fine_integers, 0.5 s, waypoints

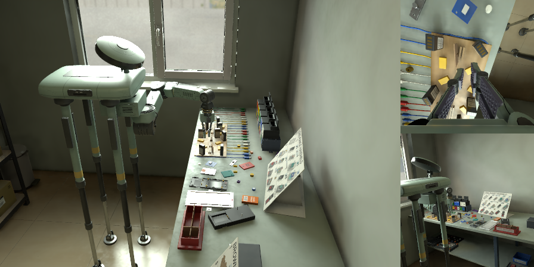R 565 177 894, 0 -1 -100, -99 -17 0, 15. Base. Camera 639 -1603 1809, -6 89 -46, 100 6 0
56466,17741,89388,23950,-20174,80,1505,0,0,0

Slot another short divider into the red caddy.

56550,19462,87714,24008,-20227,-34,1500,11,-14,-1
